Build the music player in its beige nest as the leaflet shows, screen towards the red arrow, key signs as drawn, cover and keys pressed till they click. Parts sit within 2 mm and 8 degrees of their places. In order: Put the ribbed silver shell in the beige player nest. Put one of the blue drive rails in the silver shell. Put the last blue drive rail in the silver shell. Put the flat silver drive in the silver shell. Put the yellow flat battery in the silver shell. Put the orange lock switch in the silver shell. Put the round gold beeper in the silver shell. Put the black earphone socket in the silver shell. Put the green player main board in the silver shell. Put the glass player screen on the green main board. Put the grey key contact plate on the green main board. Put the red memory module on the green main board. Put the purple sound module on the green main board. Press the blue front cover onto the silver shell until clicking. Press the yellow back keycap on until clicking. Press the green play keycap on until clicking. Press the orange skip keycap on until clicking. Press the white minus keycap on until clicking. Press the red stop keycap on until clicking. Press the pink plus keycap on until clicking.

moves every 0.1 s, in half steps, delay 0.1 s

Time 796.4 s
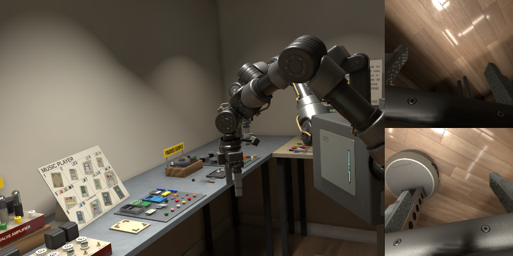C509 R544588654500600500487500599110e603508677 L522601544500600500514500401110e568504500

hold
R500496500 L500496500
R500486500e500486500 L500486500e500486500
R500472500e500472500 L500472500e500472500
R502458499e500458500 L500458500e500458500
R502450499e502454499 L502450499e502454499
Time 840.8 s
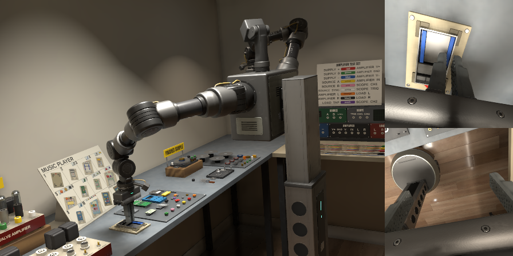C509 R584549809500600500555500583110e644470788 L424648613500600500448500414009e454543573

L523516542
L515514526
hold
L501504502
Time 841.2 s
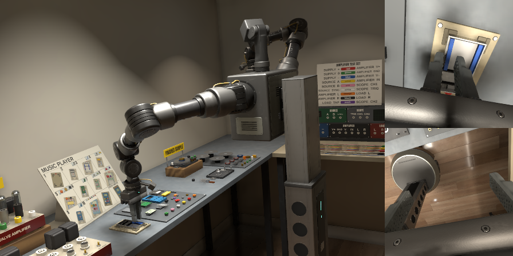C509 R584550809500600500555500583110e644470788 L429651622500600500448500414017e451545578

hold
hold
hold
L500506500
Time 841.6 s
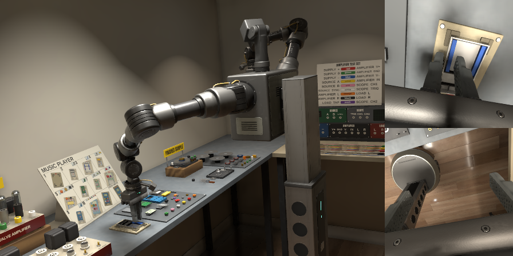C509 R584549809500600500555500583110e644470788 L429651622500600500448500414017e451546578

L500512500
L500514500
L500512500e498498504
hold
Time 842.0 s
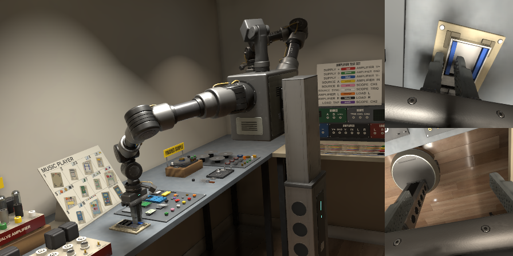C509 R584549809500600500555500583110e644470788 L429653622500600500448500414017e451547579

hold
hold
L500500500500502500492
L500500500
hold
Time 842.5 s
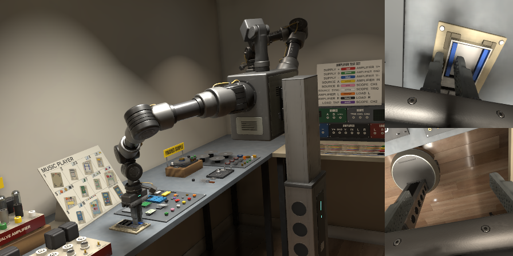C509 R584550809500600500555500583110e644470788 L429654622500600500448500415017e451546579

hold
hold
hold
hold
L500500500500500500505
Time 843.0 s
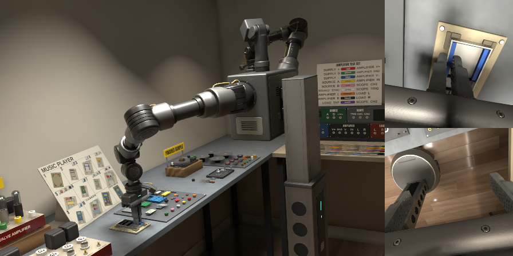C509 R584550809500600500555500583110e644470788 L429654622500600500448500415008e451546579

hold
hold
hold
L500494500
L500484500
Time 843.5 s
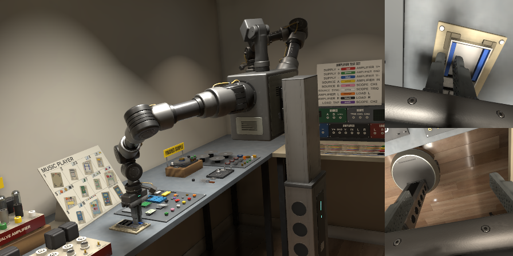C509 R584550809500600500555500583110e644470788 L429654622500600500448500415013e451546579

L500476500
L502472499
L500474500
L500482500
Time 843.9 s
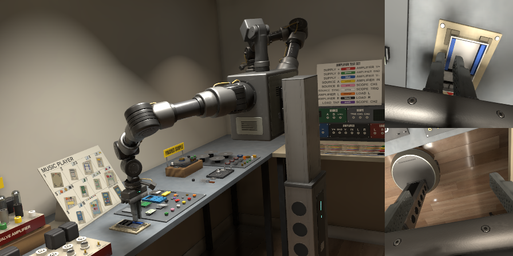C509 R584550809500600500555500583110e644470788 L429649622500600500447500415013e451545578

L500492500
hold
hold
L500492500
L501486502
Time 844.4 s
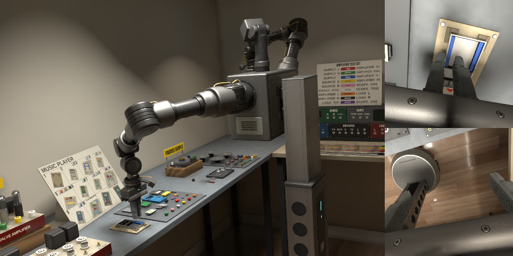C509 R584550809500600500555500583110e644470788 L429647622500600500448500415013e452543577

L502486513
L503494529500500500531
L504500557
L508502581
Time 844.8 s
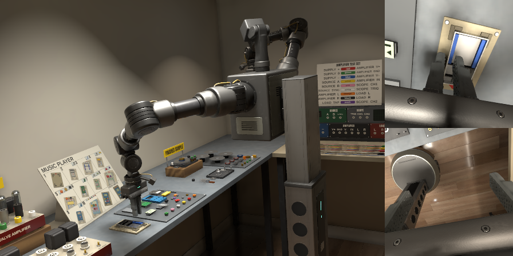C509 R584549809500600500555500583110e644470788 L429645625500600500448500415013e451543578

L511500608e460502584
L513498621e458500603
L512498631
L512500631
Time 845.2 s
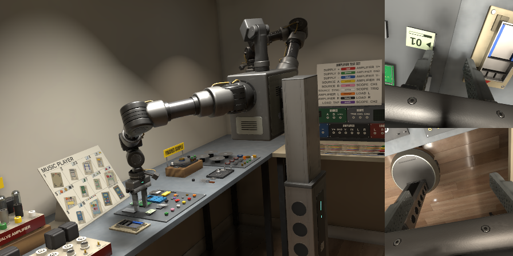C509 R584549809500600500555500583110e644470788 L432645644500600500448500415044e444544594

L513500628
L515500627
L513500628e490504619
L513500628e498504624
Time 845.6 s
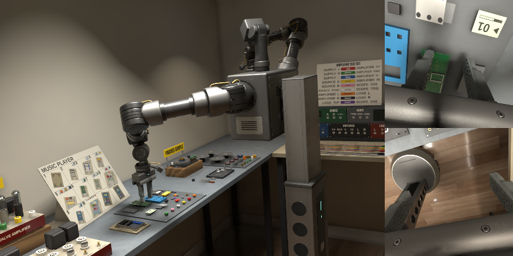C509 R584550809500600500555500583110e644470788 L435645669500600500448500415044e439546617

L511498629e506504625
L513498628e514508623
L512500617e520508609
L511502600e523508593
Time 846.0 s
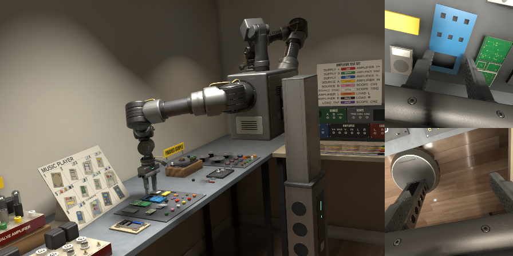C509 R584550809500600500555500583110e644470788 L437645694500600499448500415044e440547642

L508506577
L504510550
L502510525
L499508510
